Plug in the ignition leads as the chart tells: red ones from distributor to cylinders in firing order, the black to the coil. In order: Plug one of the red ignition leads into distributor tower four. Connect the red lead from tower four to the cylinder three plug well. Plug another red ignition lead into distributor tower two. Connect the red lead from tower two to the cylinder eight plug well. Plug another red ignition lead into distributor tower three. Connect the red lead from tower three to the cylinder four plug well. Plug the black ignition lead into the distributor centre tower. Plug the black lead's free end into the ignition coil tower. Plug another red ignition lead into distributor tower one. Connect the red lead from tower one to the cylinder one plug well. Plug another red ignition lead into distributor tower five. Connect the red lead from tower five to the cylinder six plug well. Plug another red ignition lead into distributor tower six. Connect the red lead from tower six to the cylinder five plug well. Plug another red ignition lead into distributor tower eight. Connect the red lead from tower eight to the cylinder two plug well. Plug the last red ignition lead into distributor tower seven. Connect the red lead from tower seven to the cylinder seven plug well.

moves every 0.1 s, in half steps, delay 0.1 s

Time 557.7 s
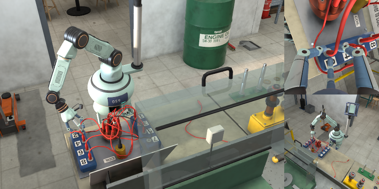C537 R404795556549585480462500408037t500476646i521512647m472512648e409673608

R504498500513524525500m506500499
R504500500513524523500
R502498500513524521500
R502498500515526521500
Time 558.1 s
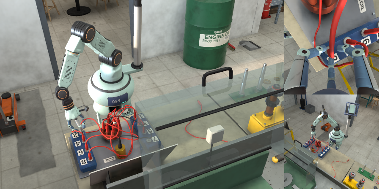C537 R404795556528594482446500416033t500476646i521512647m478512647e418667610

R504500498517526519500m501500500
R504500498517526517500
R502500498515524517500
R502500500515520515500
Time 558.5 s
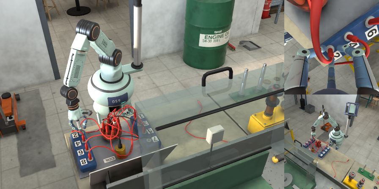C537 R404795556511599490431500428032t500476646i521512647m479512647e424665610

R502500500513518511500
R500500500508514508500
R500500498506510506500
hold
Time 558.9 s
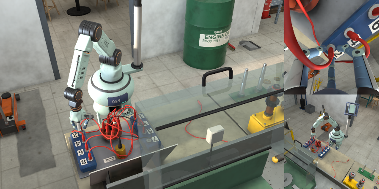C537 R404795556501600498422500438032t500476646i521512647m479512647e427666608

hold
hold
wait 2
R496500504t500510500i491495500m505498500
R492500506
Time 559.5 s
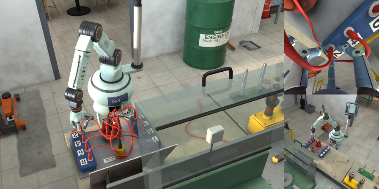C537 R404795556500600500420500440032t500476646i521512647m479512647e428666608

Rt500505500i496497500m505497500
R498500502t500503500i496498500m505497500
Ri499499499m501499499
Rt500507497i490495495m508495495
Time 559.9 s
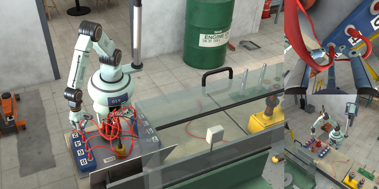C537 R403795557500600500420500440018t500484647i515508647m484509647e427666608

Rt500509495i488493493m510494494
Rt500508496i490493495m508495496
Rt500508496i491492495m507496497
Rt500511495i488490493m510495495
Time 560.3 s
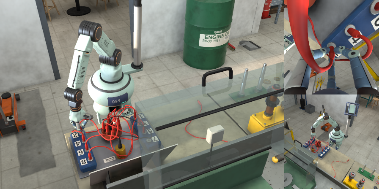C537 R403795557500600500420500440011t500486646i512508646m489506644e427666608

Rt500512494i486489491m512494493
hold
Ri487490492m510495494
Rt500511495i488490492m510495495
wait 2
Rt500510495i489490493m509496495
R500498500i490490493
Ri490490494m508496496
Rt500509496i491490494
hold
Rm507497496
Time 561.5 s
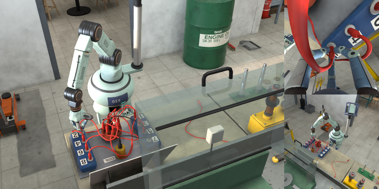C537 R403795557500600500420500440011t500486646i512507646m489506645e427666608

Rt500509496i492491495
R500498500502500498500m506497497
R500502500t500508496
R498506500i493491495
R500512500m505498497
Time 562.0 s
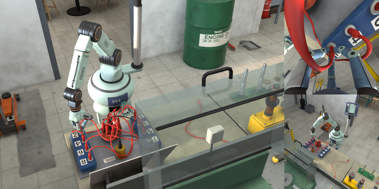C537 R403795557501600500420501440011t500486646i512507646m489506644e427666608

R500518500t500509496i492490495m507497497
R500522500t500511495i489489493m509496495
R500528502t500514492i485486489m514493492
R500532502t500515492i481489488m515492491
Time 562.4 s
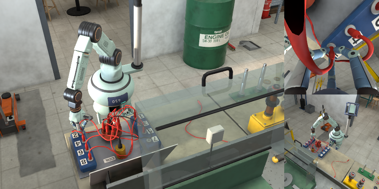C537 R403796557501600500420500440010t500486646i512507646m489506644e426667607

R500534502t500516492i480488487m516491490
R500530500t500520489i475485482m520488486
Rt500523487i473484480m523487484
R498526500i473483479m524487483
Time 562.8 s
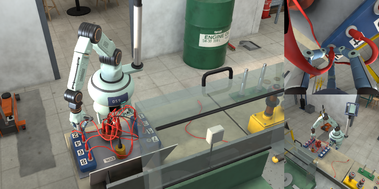C537 R403798557501600500420500439009t500487645i511507644m490505642e426668606

Rt500524486i472483478
Rm525487482
hold
Ri472482478m525486482
Rt500524485i471482477m525486481
Rt500525485
R498520500t500513494i484490491m514492492
R498510500500500502500t500500501i499500500m501500500
R498504500t500498500i502501500m499501500
R498504500t500496500i503502500m497502500
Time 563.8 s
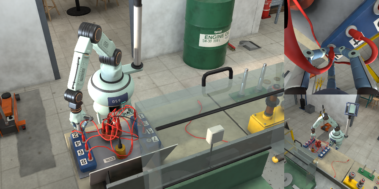C537 R403797557500600500420500439011t500485646i512508645m489505643e426668607

R498504500t500494499i506503500m494504501
Rt500492500i508504501m491506503
R500498500t500494501m493505503
R500492500i504501501
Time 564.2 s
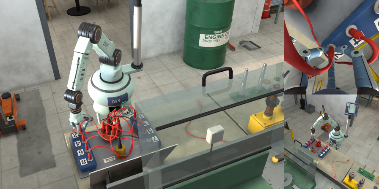C537 R403798557500600500420500439026t500478645i518511645m483510645e426668607

R500478502
R500460502i501500501
R500434500
R500410500
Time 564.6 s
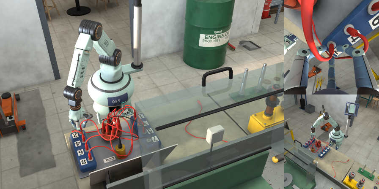C537 R403791557500600500420500439031t500476646i521512646m480511646e428665609

R500396500
R500392500m499500501
R500390500
R500390500
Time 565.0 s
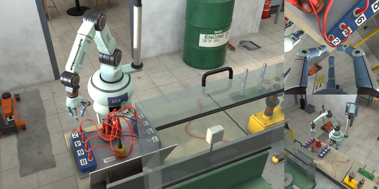C537 R403767557500600499420500439032t500476646i521512647m480512646e432656621

R500396500
R500406500
R500424500
R500442500
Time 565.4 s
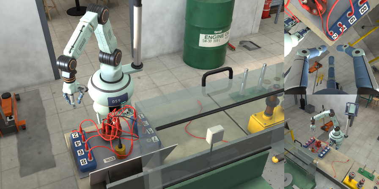C537 R403745557500600499421500439032t500476646i521512647m479512647e436651631

R500464500
R500486500
hold
hold
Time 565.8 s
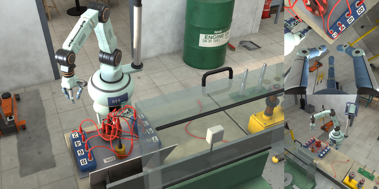C537 R403739557500600500421500439032t500476646i521512647m479512647e437650633

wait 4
R500502498
hold
hold
hold
R523506511500502500500t500498500i501501500m498501500
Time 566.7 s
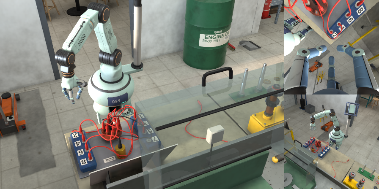C537 R403739557500600500421500439032t500476646i521512647m479512647e436650633

R551510522500504500500
R582514536500506500500
R602520543500506500500
R610522547500506500500
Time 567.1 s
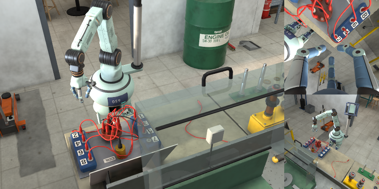C537 R416742563500600500419500442036t500474646i522513647m477513647e441648639

R610522549500506500500
R610520549500506498500
R610520547500506498500
R610522547500506498500
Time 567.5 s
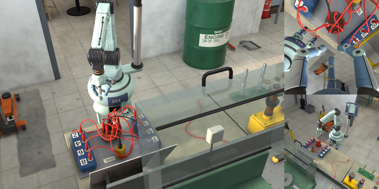C537 R441746574499600500416499446036t500474646i522513647m477513647e446645650

R610522547500506498500
R612520547500508498500
R612520547500508498500
R612522547502506496500
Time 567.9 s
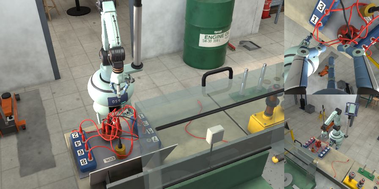C537 R465751584498600499413498450036t500474646i522513647m477513647e446645657

R612522547502506496500
R612524547502506498500
R614526547500506498500
R612528547500506496500
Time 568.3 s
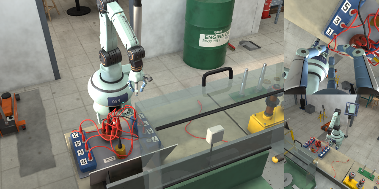C537 R490756595498600500411499454036t500474646i522513647m477513647e447645654

R610532547500508496500
R608536545502508498500
R610540545502506498500
R608542545500506498500
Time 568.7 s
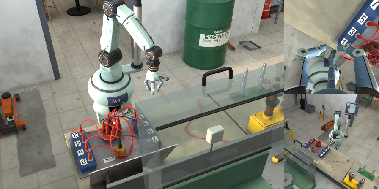C537 R514763606499600500409499459036t500474646i522513647m477513647e457647647

R608544545500506498500
R608544545502506496500
R608544545502506496500
R608544545500508498500
